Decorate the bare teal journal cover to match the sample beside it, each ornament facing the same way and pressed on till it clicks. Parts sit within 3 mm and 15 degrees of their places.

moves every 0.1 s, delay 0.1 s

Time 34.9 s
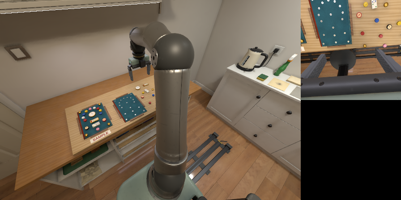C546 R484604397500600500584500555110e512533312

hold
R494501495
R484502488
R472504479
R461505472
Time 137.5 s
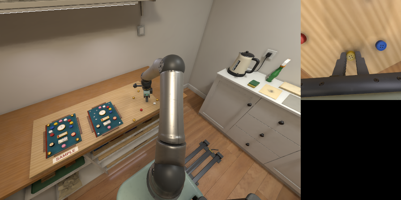C546 R493672411500600500496500600019e520558344

R477488494500499500500
R463494490500497500500
R453495487500496500500
R447498486500496500500
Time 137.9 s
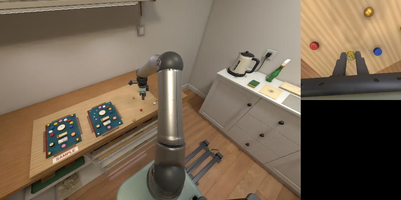C546 R485664409500600500495500600019e516554341

R445499485500496500500
R444500484500496500500
R443500485500497500500
R443500485500497500500
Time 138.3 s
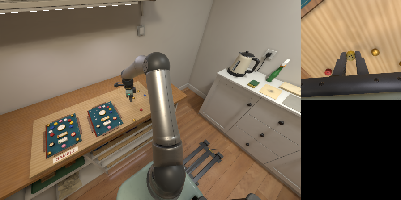C546 R461663403500600500488500599019e503555341

R443500484500496501500
R443500484500496501500
R443500485500496500500
R443501485500496500500
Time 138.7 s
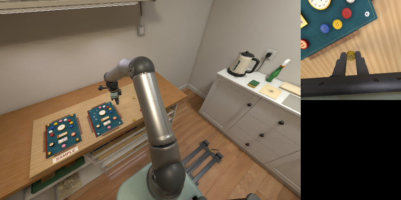C546 R433663395500600500482500598019e489559341

R444500485500496500500e469518499
R446500485501496500500e469519498
R450500486501497500500
R460502489500498501500
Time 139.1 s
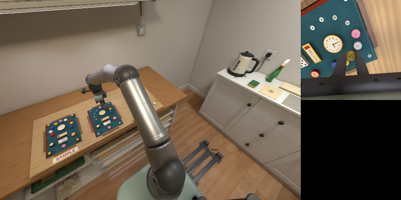C546 R408663388500600500476500597019e474568340

R472504493500498501500
R486505497
R496506499
hold
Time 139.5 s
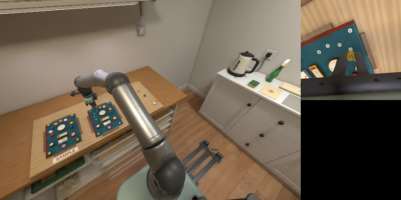C546 R395665385500600500473500596019e466574339

R500501500
hold
hold
R500509500
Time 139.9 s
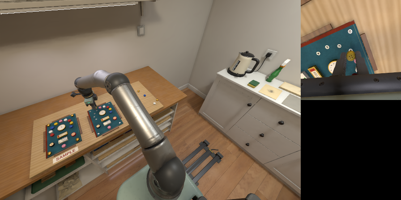C546 R395666385499600500473500596019e466575339

R500516499500500499500
R500517499
R500513500
R500510500
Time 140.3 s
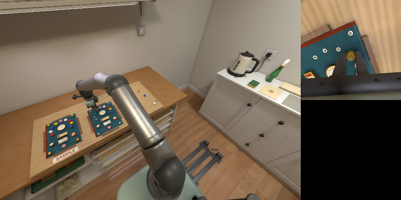C546 R395672385501600500473500596019e464577340

R500508500
R500503500
R500497500
R500496500
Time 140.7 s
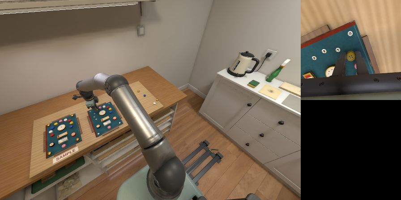C546 R394672385500600500473500596019e464578340

hold
hold
hold
R500501500
R500504500499500500510
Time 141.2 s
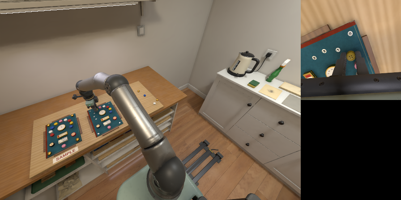C546 R395671385500600500473500596019e464577340

R500503500499500500507
hold
hold
R500498500
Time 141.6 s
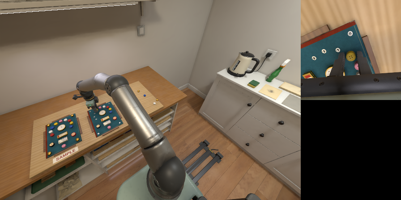C546 R395672385500600500473500596026e464578340

R500488500
R502477501500500500506
R511478505500502500500
R522486510500504500500
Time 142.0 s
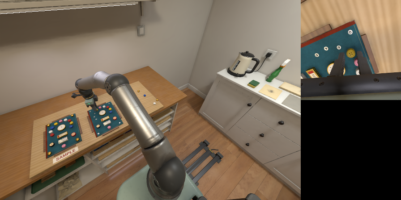C546 R395667385500600500474500596031e465575339

R535492516500506500500
R544493521500509500500
R550496523500510500500
R553499524500510500500
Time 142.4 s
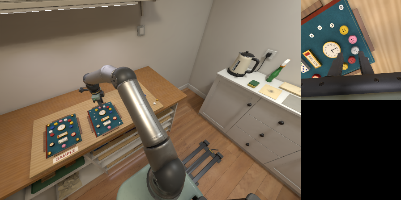C546 R409662392500600500483500599032e475568340

R554500525500511499500
R554500525500511499500
R554500525500510500500
R554500526500510500500e530497508
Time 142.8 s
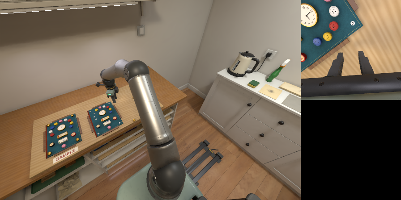C546 R433662402500600500499500600032e488563343

R554500525500510500500
R554500525500511500500
R553499524500511500500
R553500524500510500500
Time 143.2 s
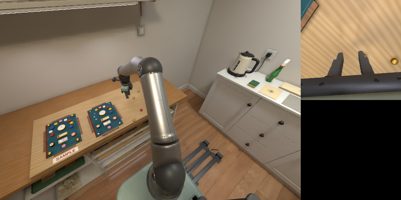C546 R457662414500600500516500599032e500562345

R552500524500510499500
R548501523500509499500
R537503518500507500500
R527506512500505500500
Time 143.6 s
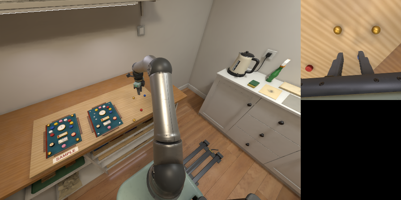C546 R480662424501600500530500595032e510564348

R514508506500503500500
R504509502
R499506500
R499503500
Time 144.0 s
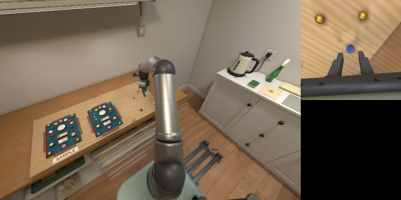C546 R488665427500600500535500594032e513566350

hold
hold
R500511500500502500500
R500521499500504500500
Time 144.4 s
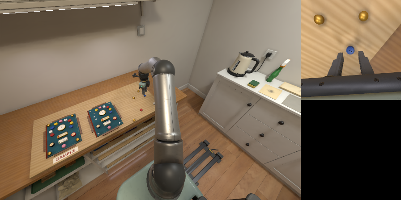C546 R488666427500600500535500594032e513567350

R500519499
R500510500
hold
R500501500
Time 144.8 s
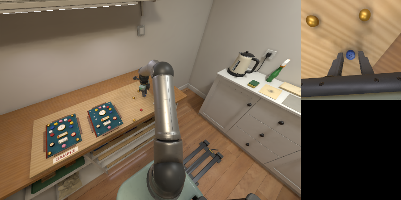C546 R488673427500600500538500592032e512570352

R500500500500500500468
hold
hold
hold
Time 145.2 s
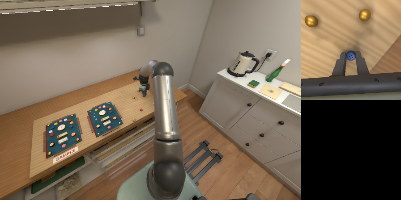C546 R488673427500600500538500592020e512570352

hold
hold
R500486500
R498474499
R489478494500503500500
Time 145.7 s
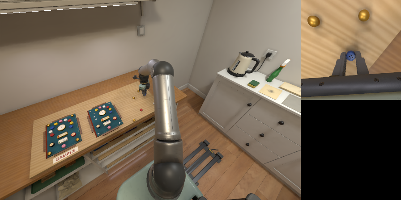C546 R488669427500600500538500592019e512569352

R478489488500506500500
R465494481500509500500
R455495476500512500500
R448498472500513500500
